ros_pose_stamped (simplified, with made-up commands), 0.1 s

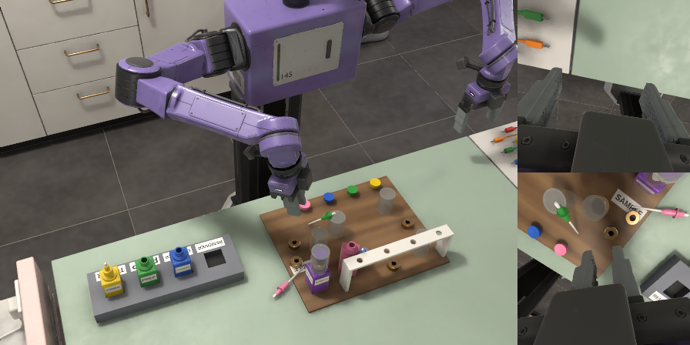R 521 -228 1020, 7 19 -98, 67 -74 -10, 22. L 432 338 981, 0 0 -100, 0 -100 0, 94. Base. Camera 1214 -629 1971, -62 28 -73, 41 91 0
right_pose: {position: {x: 0.5211, y: -0.2276, z: 1.0199}, orientation: {x: -0.930, y: -0.352, z: -0.067, w: 0.079}}
right_gripper: {position: 0.0217}
left_pose: {position: {x: 0.4323, y: 0.3384, z: 0.9815}, orientation: {x: -1.000, y: 0.000, z: 0.000, w: 0.001}}
left_gripper: {position: 0.0940}
base: {forward: 0.0000, left: 0.0000, turn_left: 0.000}

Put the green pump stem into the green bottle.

right_pose: {position: {x: 0.5291, y: -0.1600, z: 1.0079}, orientation: {x: -0.935, y: -0.347, z: -0.031, w: 0.066}}
left_pose: {position: {x: 0.4323, y: 0.3387, z: 0.9813}, orientation: {x: -1.000, y: 0.000, z: 0.000, w: 0.000}}
